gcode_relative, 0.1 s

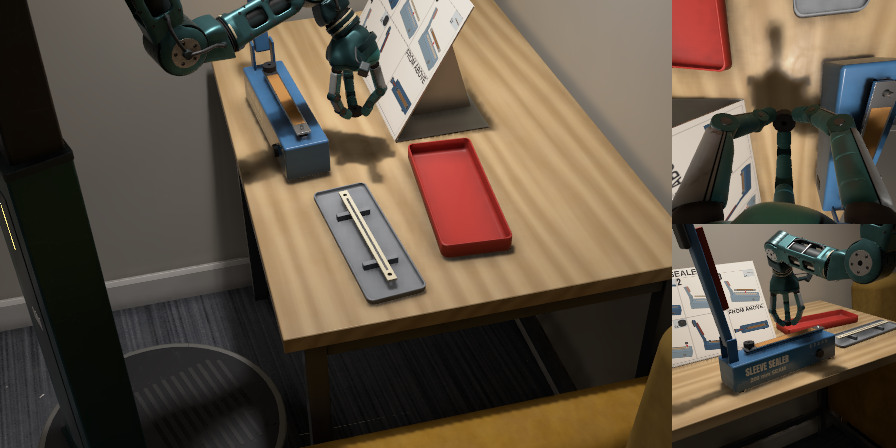R 473 -73 96, -3 -5 -100, -65 76 -2, 22, tips 0 -19 152, 17 10 152, -17 10 153. Base. Camera -358 -1425 1056, 39 69 -61, 85 -53 -5

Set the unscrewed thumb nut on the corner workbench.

G91 G1 X0.9 Y0.1 Z-10.4 A0.0 B0.0 C0.0 S7.6
